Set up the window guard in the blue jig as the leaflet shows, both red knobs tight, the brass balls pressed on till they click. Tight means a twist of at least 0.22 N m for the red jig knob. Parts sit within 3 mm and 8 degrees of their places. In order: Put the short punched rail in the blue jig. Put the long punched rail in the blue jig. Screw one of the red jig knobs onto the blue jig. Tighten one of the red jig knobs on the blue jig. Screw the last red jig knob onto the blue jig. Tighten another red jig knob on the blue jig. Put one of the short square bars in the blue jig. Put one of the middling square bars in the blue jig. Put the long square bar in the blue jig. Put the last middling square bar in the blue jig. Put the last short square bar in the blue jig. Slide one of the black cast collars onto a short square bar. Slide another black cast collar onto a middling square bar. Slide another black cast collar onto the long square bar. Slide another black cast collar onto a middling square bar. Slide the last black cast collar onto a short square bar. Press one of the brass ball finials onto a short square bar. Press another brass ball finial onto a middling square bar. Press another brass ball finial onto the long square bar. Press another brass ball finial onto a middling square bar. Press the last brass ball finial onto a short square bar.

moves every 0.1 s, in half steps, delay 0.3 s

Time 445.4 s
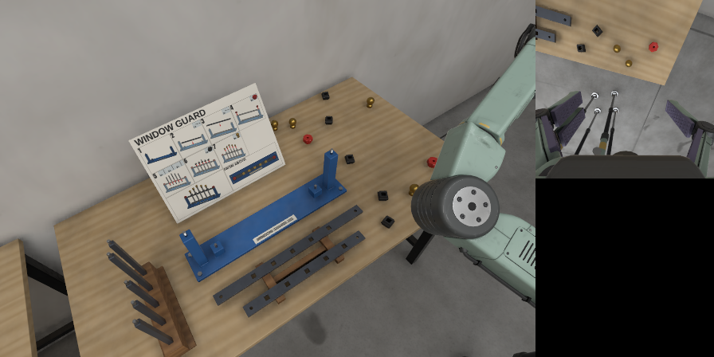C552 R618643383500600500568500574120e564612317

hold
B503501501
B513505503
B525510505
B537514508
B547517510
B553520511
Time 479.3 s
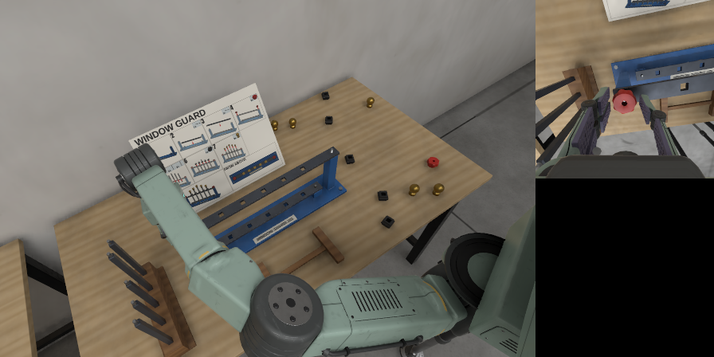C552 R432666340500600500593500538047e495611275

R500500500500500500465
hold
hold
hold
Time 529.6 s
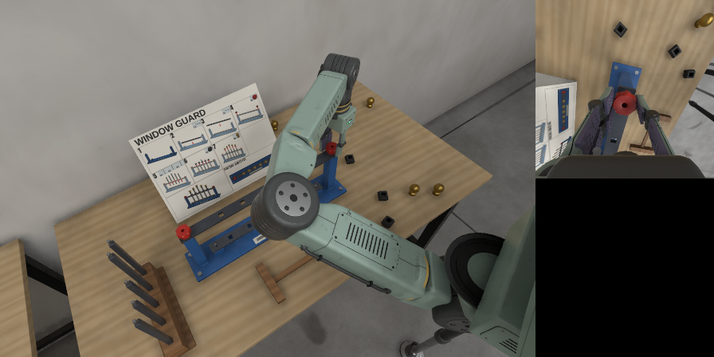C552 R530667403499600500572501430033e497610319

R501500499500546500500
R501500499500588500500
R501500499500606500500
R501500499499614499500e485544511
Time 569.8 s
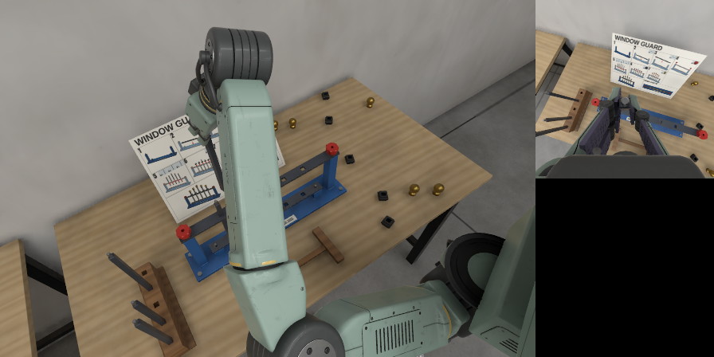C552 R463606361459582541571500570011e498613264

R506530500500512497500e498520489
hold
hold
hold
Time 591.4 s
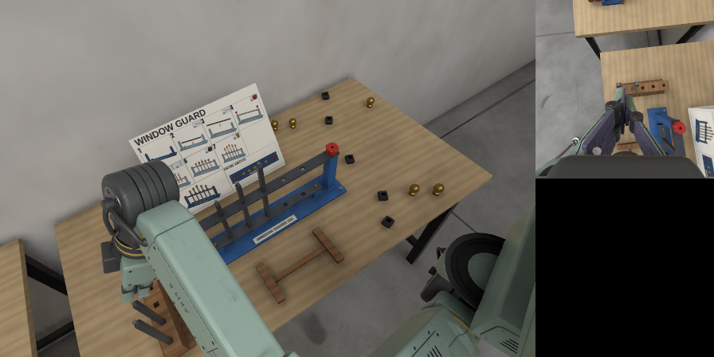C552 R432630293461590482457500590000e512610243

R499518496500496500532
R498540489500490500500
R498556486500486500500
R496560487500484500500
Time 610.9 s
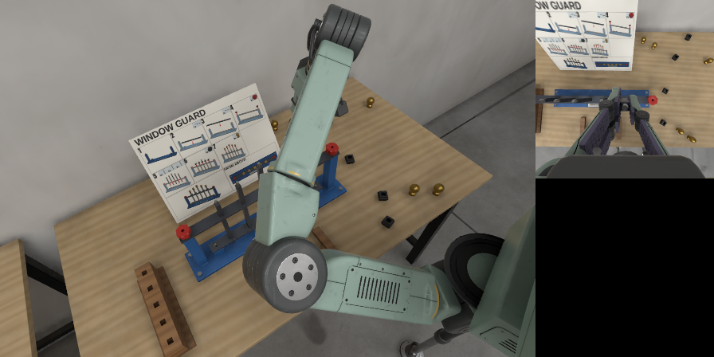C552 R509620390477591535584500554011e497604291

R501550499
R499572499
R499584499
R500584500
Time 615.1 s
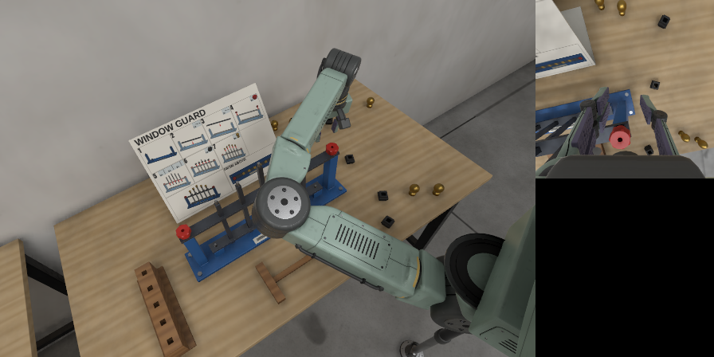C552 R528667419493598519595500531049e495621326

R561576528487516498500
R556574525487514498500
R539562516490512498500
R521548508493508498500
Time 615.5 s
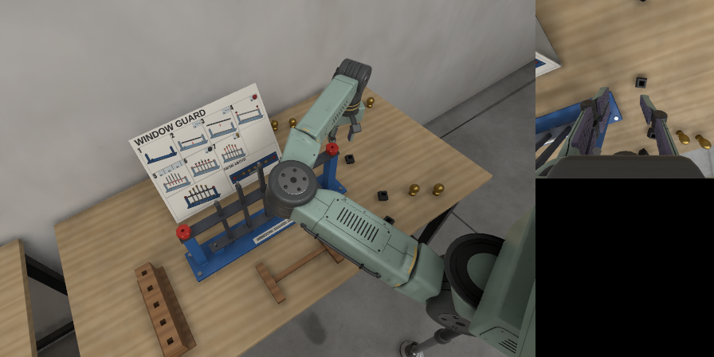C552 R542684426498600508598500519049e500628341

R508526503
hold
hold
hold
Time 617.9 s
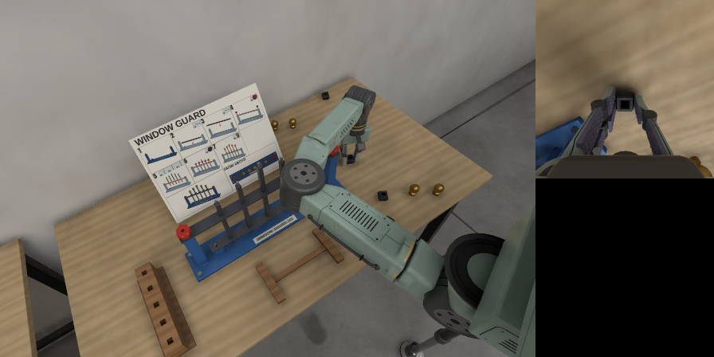C552 R551711430500600500600500509028e506642352

R451414477500486500500
R436414472500482500500
R432418471500484500500
R430418469500484500500
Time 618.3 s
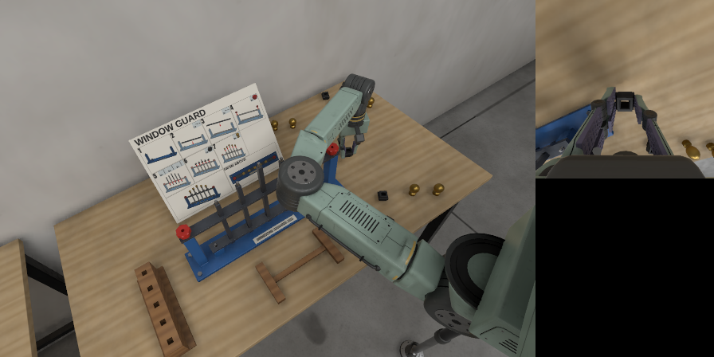C552 R545695427500600500599500514028e503634347

R432418468500482500500
R432418465497482500500
R435420462497484500500
R438418457499484501500
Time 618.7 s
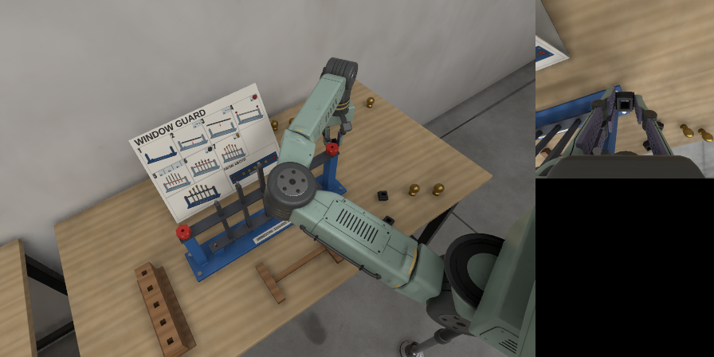C552 R530677420500600501596500527028e498625336

R444422448500482500500
R450424440500482500500
R454426433499484501500
R468434424497484500500
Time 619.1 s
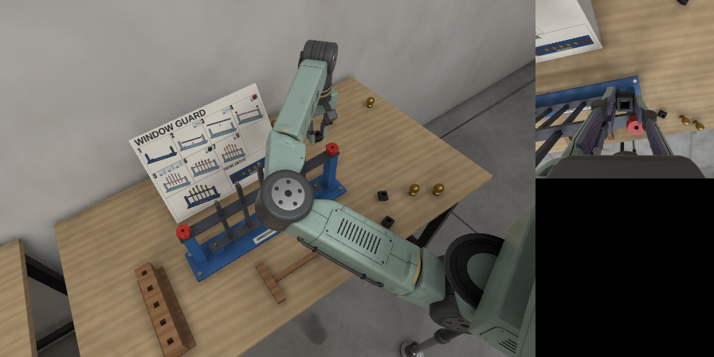C552 R517660411500600501592500539028e496617324

R478446420499484499500
R486476434500486500500
R492508459497492500500
R498516483497496500500
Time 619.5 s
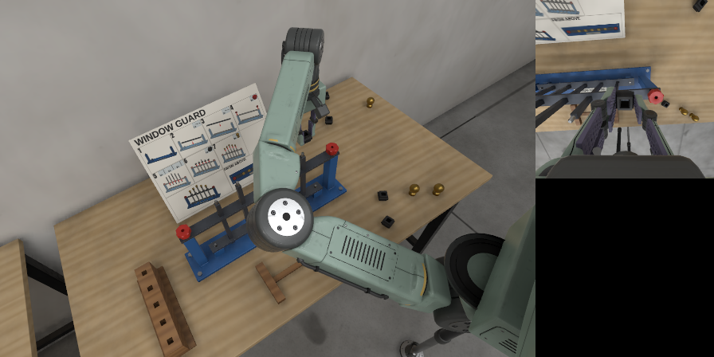C552 R509645395500600501587499550028e494611309

R500508494
hold
hold
R500510503
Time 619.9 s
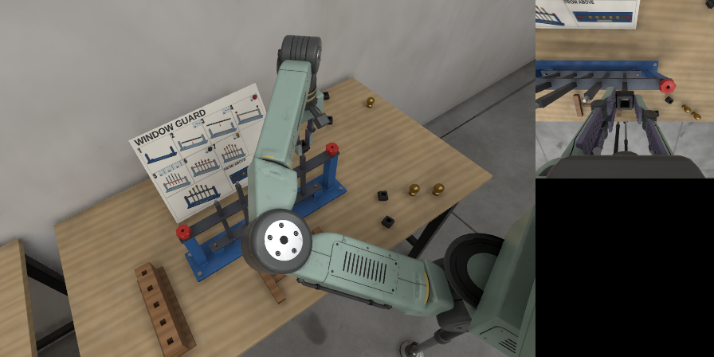C552 R508647389500600500584500554028e493611304

R500518503
R501522501
R500524500
R500526500
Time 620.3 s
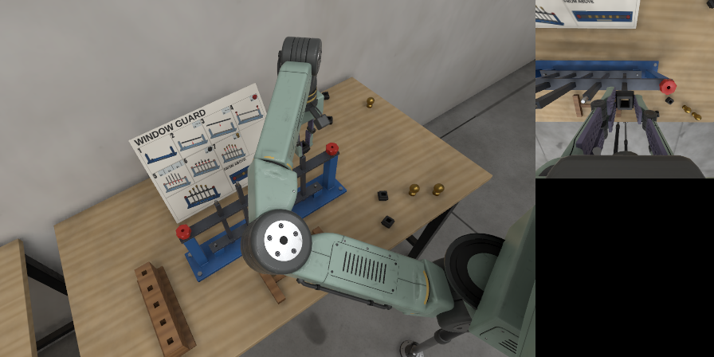C552 R508648389500600500584500554028e493612304

R500530500
R500552500
R499570501
R500558500
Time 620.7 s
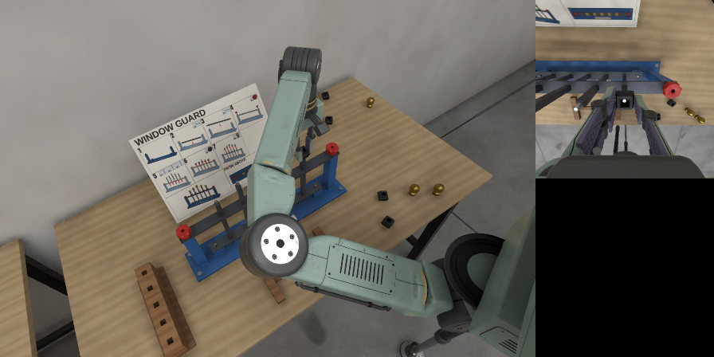C552 R509654390500600500584500554028e492615303

R500530500
R500512500
hold
hold
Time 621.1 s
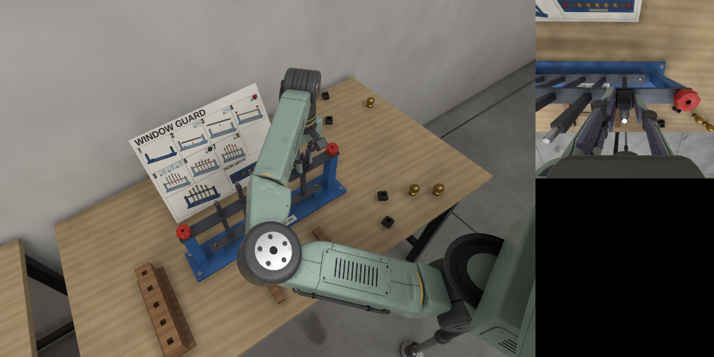C552 R509665389500600500584500554028e490620303

R499482501
R499456501
R500438500
R501434501
R500438500
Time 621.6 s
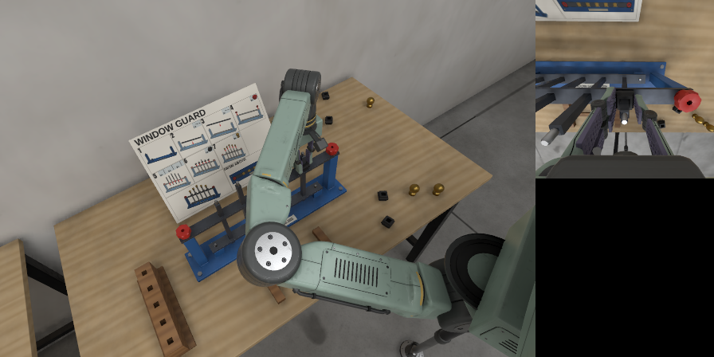C552 R508663389500600500584500554028e490619303

R500444500
R500464500
R500486500
hold
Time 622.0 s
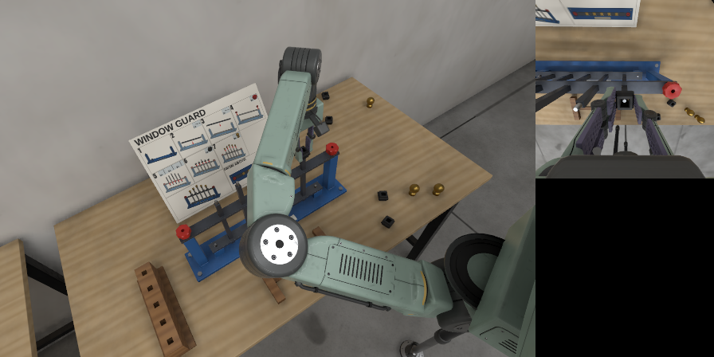C552 R508651390500600500584500554028e492614304

hold
R501508501
R501518501
R500524500e496506496
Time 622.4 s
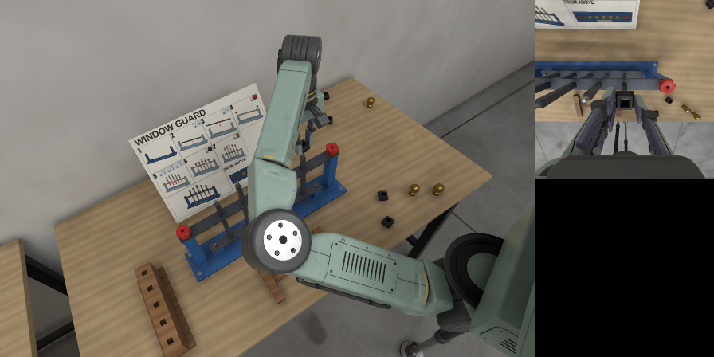C552 R508647390500600500584500554028e493612304

R500526500e496506496
R500526500e494510497
R500524500e494512497
R500514500e499506499
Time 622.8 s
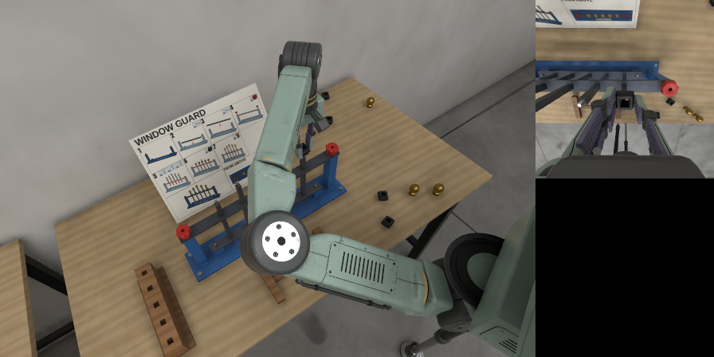C552 R508651390500600500584500554028e493613304

hold
hold
hold
R500536500
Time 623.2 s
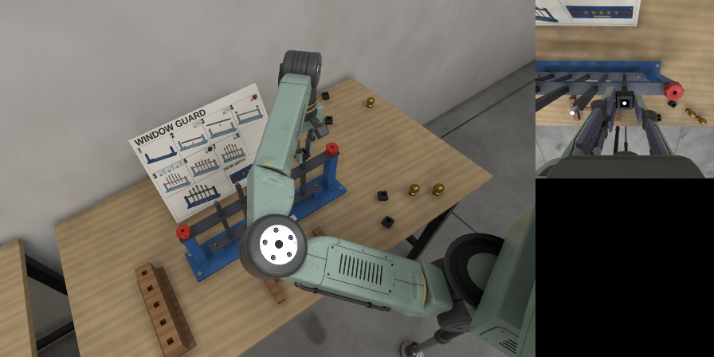C552 R509655390500600500584500554028e492615303

R500568500
R500562500
R501532501
R501512501
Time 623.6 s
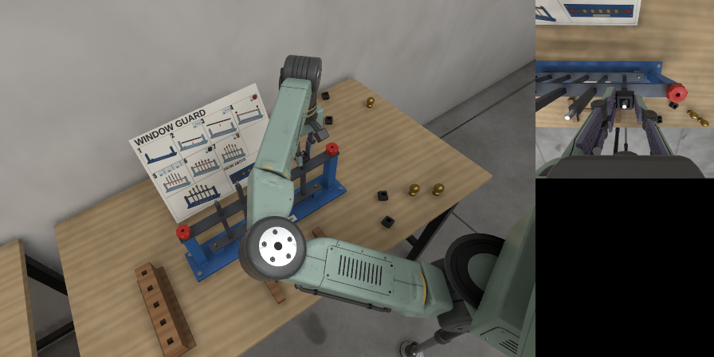C552 R509660390500600500584500554028e491616303

hold
hold
R500480500
R500456500
R501440501
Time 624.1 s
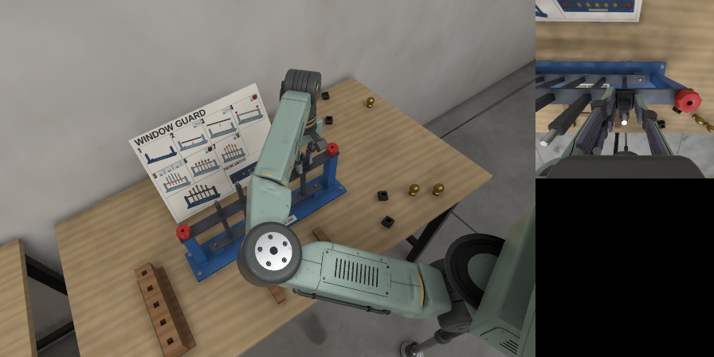C552 R509665390500600500584500554028e490620303

R501438501
R500436500
R500442500
R501466501
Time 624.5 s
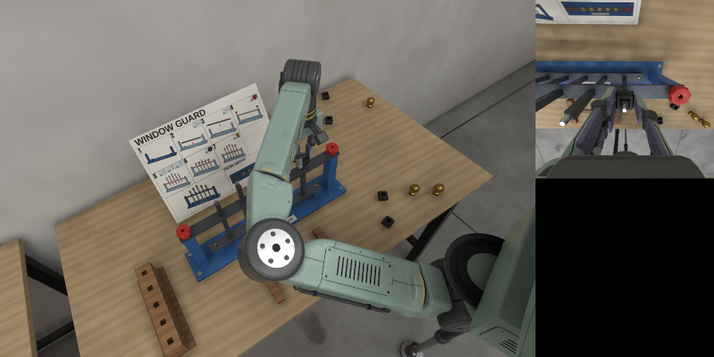C552 R509658390500600500584500554028e491617303

R500488500
hold
hold
R499508501499500499500
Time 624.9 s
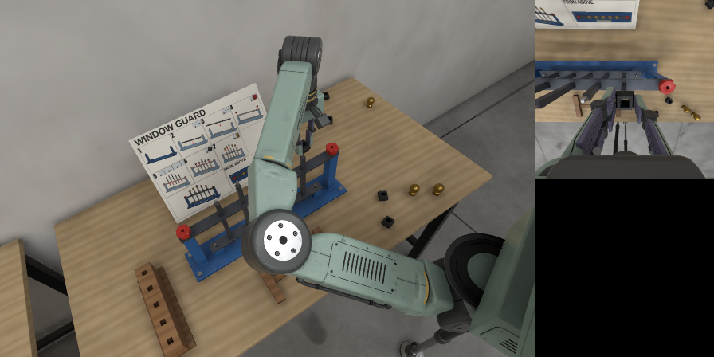C552 R509647390500600500584500554028e493612305

R499518501
R499524501
R500526500
R500526500
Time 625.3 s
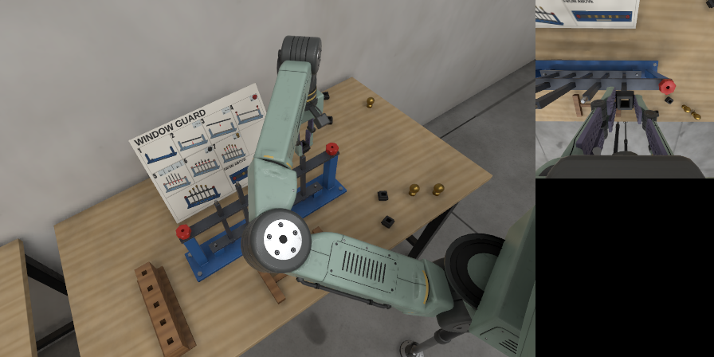C552 R508648390501600499584500554028e493613305

R500524500
R499514501
R500508503
hold
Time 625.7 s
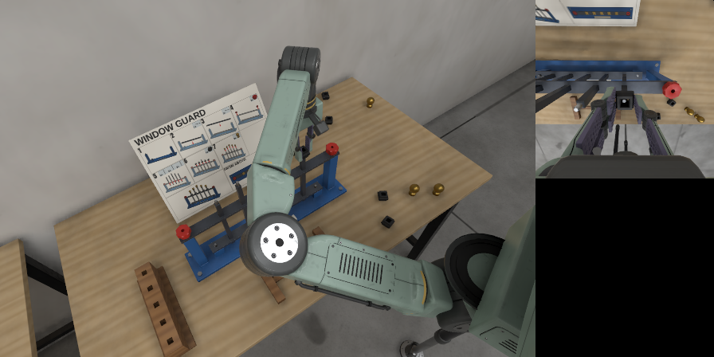C552 R508654390501600499584500554028e492615304

hold
R499536501e495510494
R499568501e489524491
R499562501
R500532503
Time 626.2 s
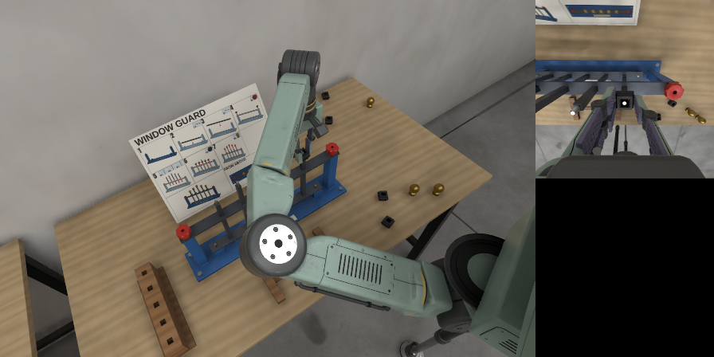C552 R508655390501600499584500554028e491616304

hold
R498506504
hold
hold
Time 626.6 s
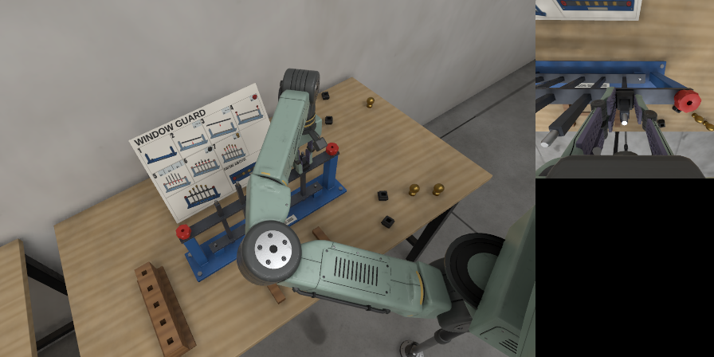C552 R509665390500600499584500554028e490620303

R499480501
R499454501
R500436500
R501434501
R500436500
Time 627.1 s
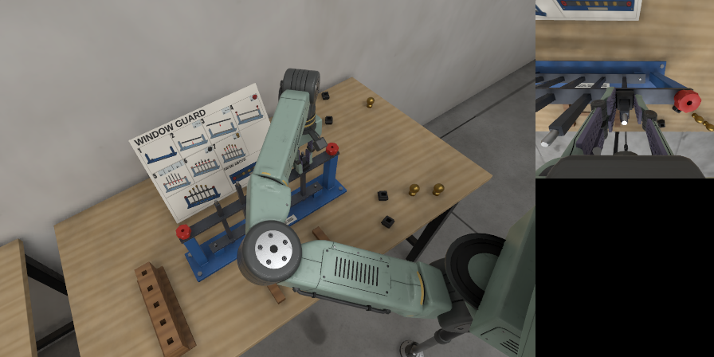C552 R508664390501600499584500554028e490619303

R500442500
R501464499
hold
hold
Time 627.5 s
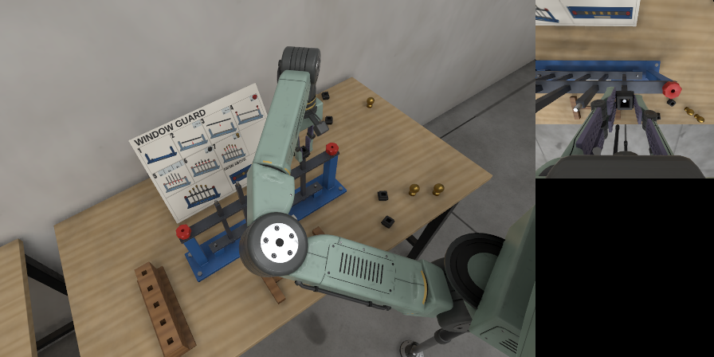C552 R508651390501600499584500554028e492614304

hold
R500508500501502501500
R500516500
R499524499
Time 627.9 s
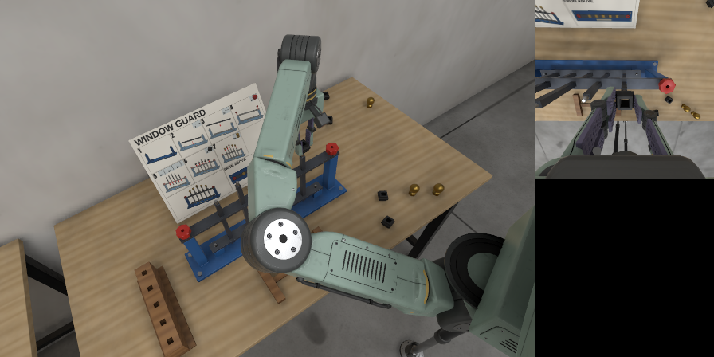C552 R509647389501600499584500554028e493612305

R499526499
R500526500
R501522501
R500514500
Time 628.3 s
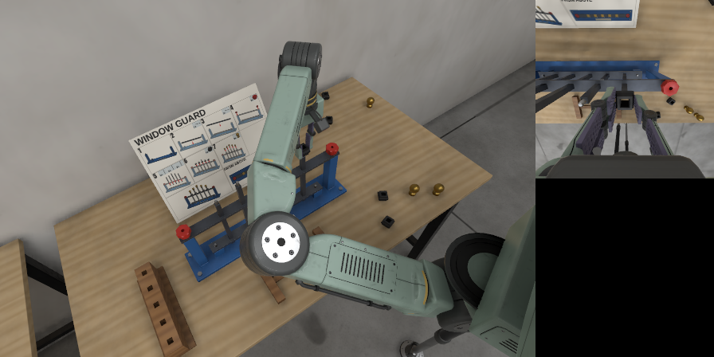C552 R508651389500600500585500553028e492614304

hold
hold
hold
R499536501
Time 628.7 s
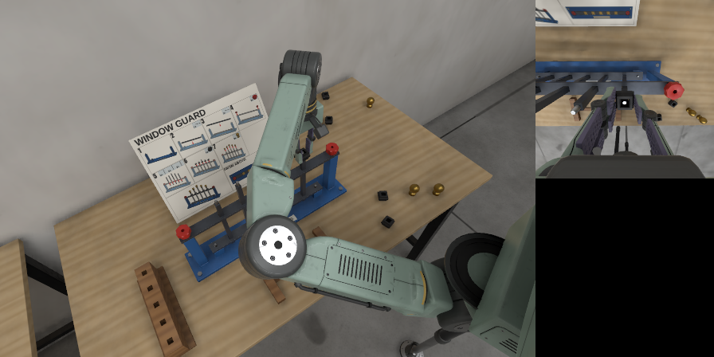C552 R508654389500600500585500553028e491615303

R499568501
R500562500
R500530500
R500510500
hold
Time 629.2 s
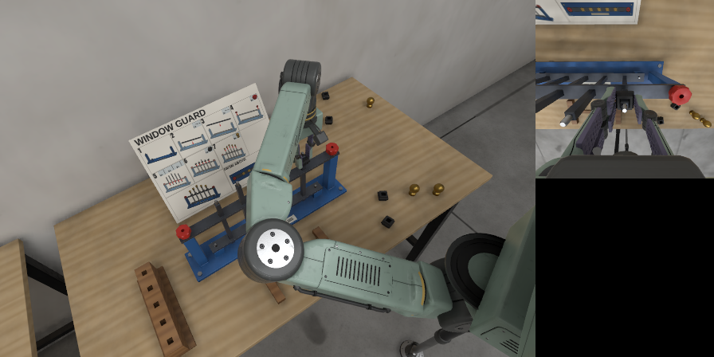C552 R508662389500600500585500553028e490619303

hold
R499480501
R499454501
R500438503e514464503
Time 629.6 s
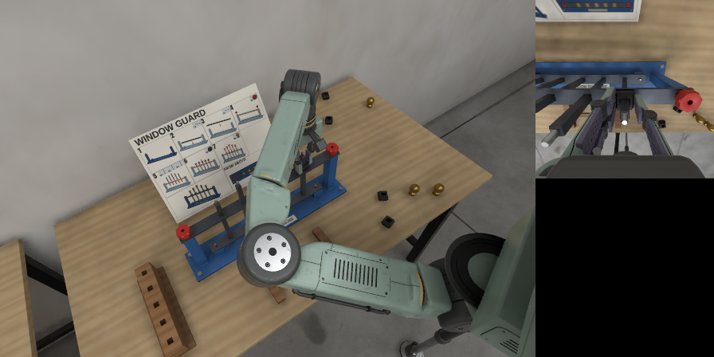C552 R508665389500600500585500553028e489621302

R500436503
R500436503
R500442503
R500462500
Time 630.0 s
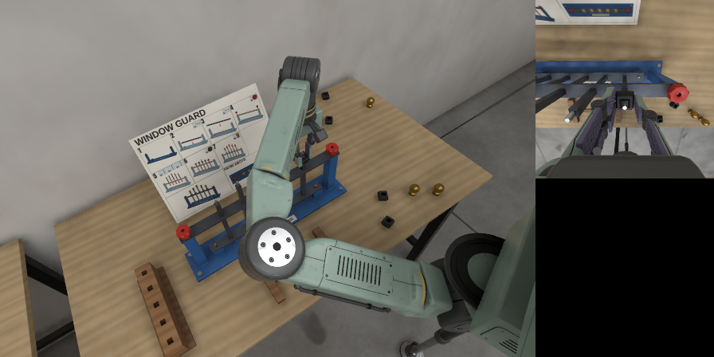C552 R508654390500600500585500553028e492615303

hold
R500498500
hold
R500500500
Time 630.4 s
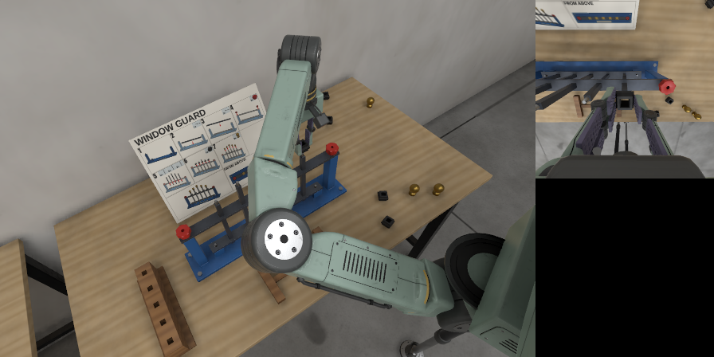C552 R508646390500600500585500553028e493611304

R503508500500498500500
R503518500
R501522501
R501524501
R500526500
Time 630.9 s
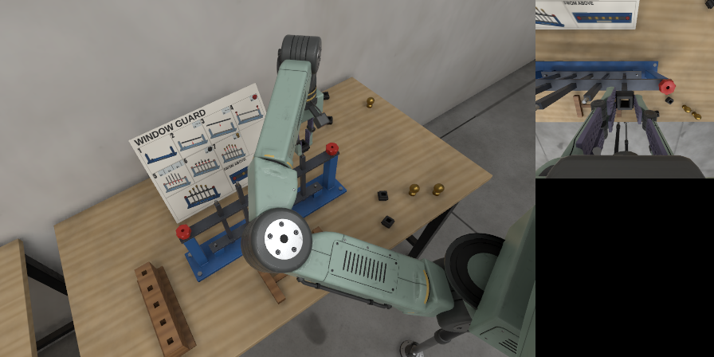C552 R508647390500600500585500553028e493612304

R500524500
R500514500
hold
hold
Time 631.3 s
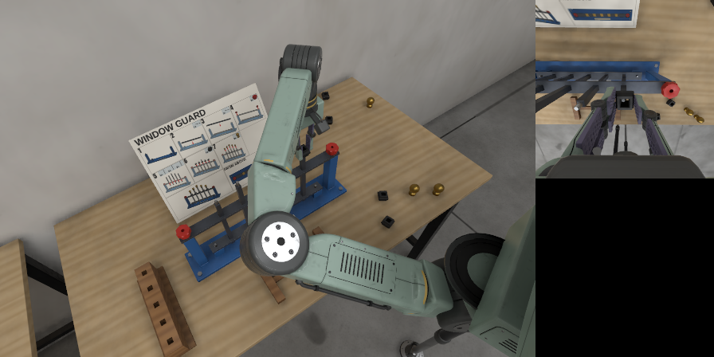C552 R509653390500600500584500554028e492614304

hold
R500536503
R500568503
R500562503
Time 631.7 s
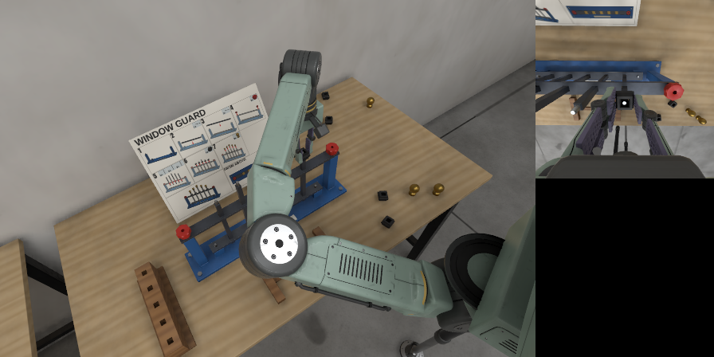C552 R509654390500600500584500554028e492615304

R500534503
hold
R500504503
hold
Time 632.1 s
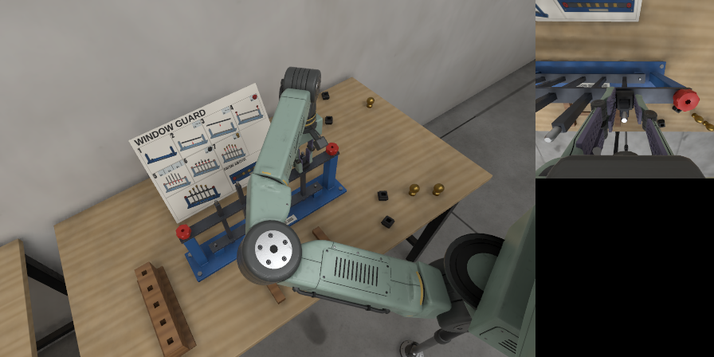C552 R509665390500600499584500554028e490620303

hold
R500480503
R500454503
R500436503
R499434501
R499436501
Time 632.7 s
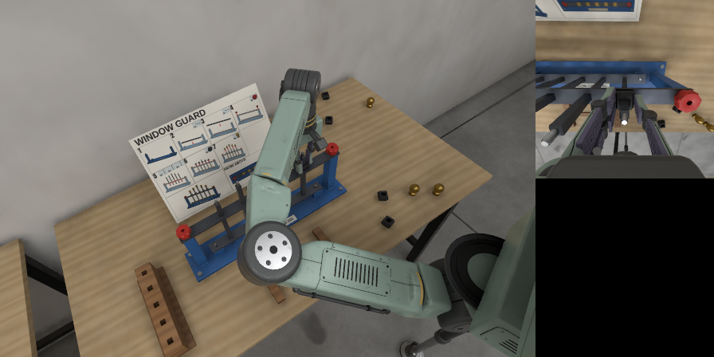C552 R509663390500600499584500554028e490618303

R499440501
R500462500
hold
hold
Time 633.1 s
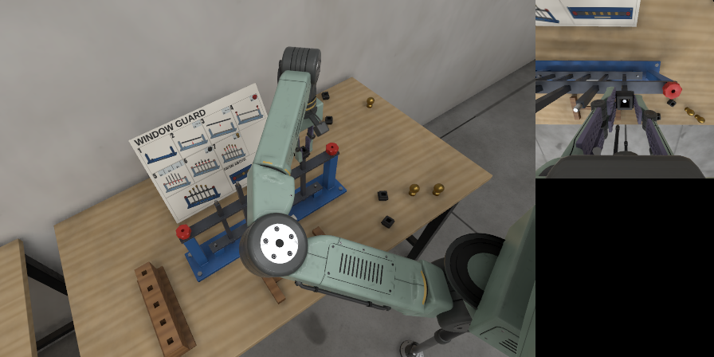C552 R508651390500600500584500554028e492614304

R500500500
R500500500
R499508499
R499516499
R499522499
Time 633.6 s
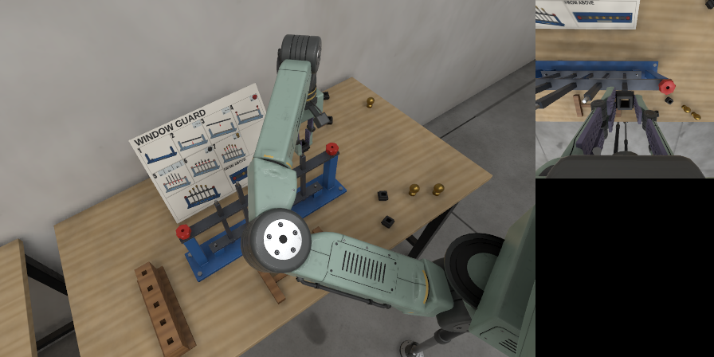C552 R508646390500600500584500554028e493612305

R501526499e497504494
R501528499
R500524500
R500514500
